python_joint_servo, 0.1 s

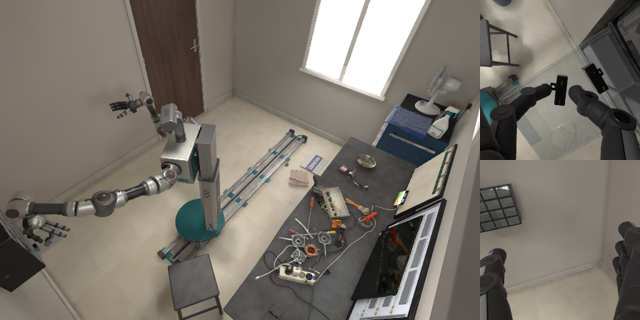R joints 49 23 8 118 -113 82 -92, 570 -189 447, 72 69 -7, 69 -72 -5, 126, tips 0 -75 145, 23 74 147, 0 74 147, -23 74 147. L joints 123 56 -111 37 -106 110 -7, 540 712 325, -17 29 -94, 93 37 -5, 19, tips 0 19 145, 23 -102 129, 0 -18 147, -23 -102 129. Torso joints 574. Base. Camera -449 1190 1539, 7 -69 -72, -99 -13 4
right.servo_j([0.853, 0.396, 0.134, 2.064, -1.972, 1.436, -1.614])
right.gripper.move(0.126)
right.move_thumb(0.000, -0.075, 0.145)
right.move_index(0.023, 0.074, 0.147)
right.move_middle(0.000, 0.074, 0.147)
right.move_ring(-0.023, 0.074, 0.147)
left.servo_j([2.146, 0.973, -1.941, 0.639, -1.844, 1.924, -0.127])
left.gripper.move(0.019)
left.move_thumb(0.000, 0.019, 0.145)
left.move_index(0.023, -0.102, 0.129)
left.move_middle(0.000, -0.018, 0.147)
left.move_ring(-0.023, -0.102, 0.129)
torso.move(0.574)
base.move(0.000, 0.000, 0.000)

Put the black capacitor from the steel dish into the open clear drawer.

right.servo_j([0.853, 0.396, 0.135, 2.064, -1.971, 1.436, -1.615])
left.servo_j([2.164, 0.958, -1.940, 0.624, -1.851, 1.942, -0.138])
left.gripper.move(0.020)
left.move_index(0.023, -0.102, 0.130)
left.move_middle(0.000, -0.017, 0.147)
left.move_ring(-0.023, -0.102, 0.130)
